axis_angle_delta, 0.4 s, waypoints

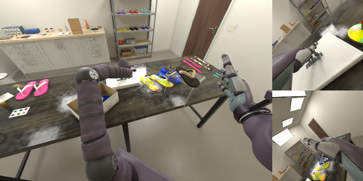R 428 -42 448, 49 86 -17, 87 -48 8, 64, tips 92 74 108, 26 150 120, 4 156 130, -16 147 124, -34 122 111. L 681 501 51, -9 0 -100, -74 -67 6, 0, tips 61 -118 83, 33 -94 138, 3 -104 139, -12 -99 136, -28 -108 120. Camera 42 38 675, 64 34 -69, 47 -88 0

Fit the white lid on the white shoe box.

right position: 0.1 0.1 0.0; gripper: 3.3; thumb: -3.0 4.3 -2.4; index: 0.1 1.0 -1.0; middle: 0.0 1.5 -1.3; ring: -0.3 1.4 -1.2; little: -0.7 1.4 -1.4
left position: -0.3 0.0 -1.1; rotation: -0.57 0.82 -0.01 2.4; thumb: 0.0 0.0 0.1; index: -0.1 0.1 0.1; middle: 0.5 0.2 0.4; ring: 0.0 0.0 0.0; little: 0.0 0.0 0.0
